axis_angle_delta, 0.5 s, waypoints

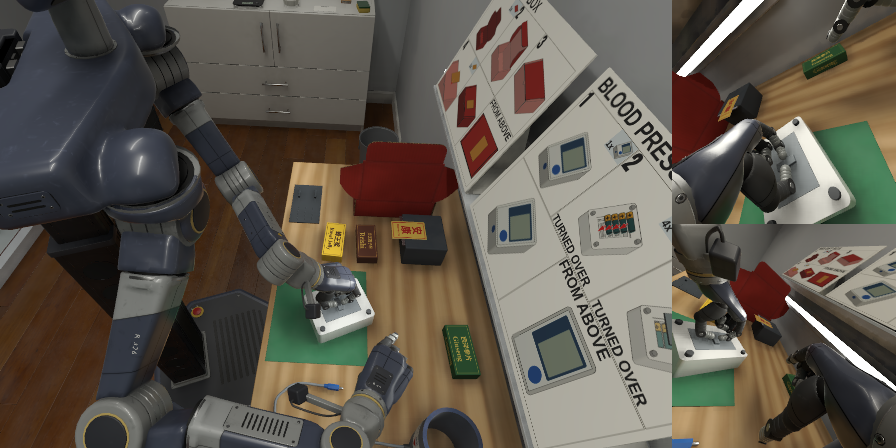R 373 -421 898, 33 29 -90, 68 59 44, 71, tips 16 -12 123, 15 104 124, 6 45 77, -10 39 71, -22 39 62. L 353 -240 825, 4 -4 -100, -100 -5 -3, 2, tips 17 -33 107, 20 -55 108, 6 -45 63, -10 -43 56, -22 -42 51. Base. Camera 187 -625 1606, 23 61 -76, 95 -32 3

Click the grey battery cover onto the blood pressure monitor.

right position: 0.0 0.0 0.0; gripper: 5.1; thumb: -0.1 1.4 0.1; index: 0.0 -1.4 0.2; middle: 0.0 -0.1 -0.3; ring: 0.0 0.1 -0.5; little: 0.0 0.0 -0.1
left position: -0.1 0.1 0.4; gripper: 0.5; thumb: 0.0 0.3 0.1; index: 0.0 -0.2 0.0; middle: 0.0 0.0 0.0; ring: 0.0 0.0 0.0; little: 0.1 0.1 0.0
base: 0.0 0.0 0.0
